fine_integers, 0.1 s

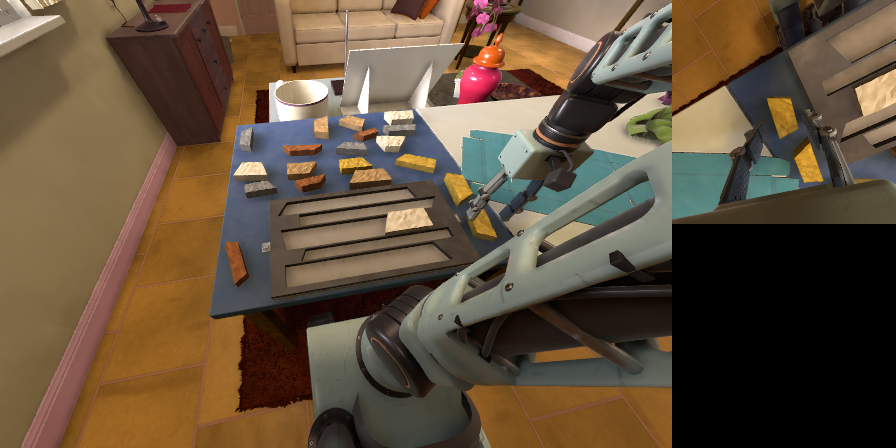R 244 -279 861, 0 0 -100, 22 98 0, 63. Base. Camera -8 122 1252, 58 -10 -81, -18 -98 0
24439,-27933,86065,3492,31204,-36,6274,0,0,0

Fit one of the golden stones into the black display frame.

24537,-27951,84565,3516,31198,-44,5286,2,0,0
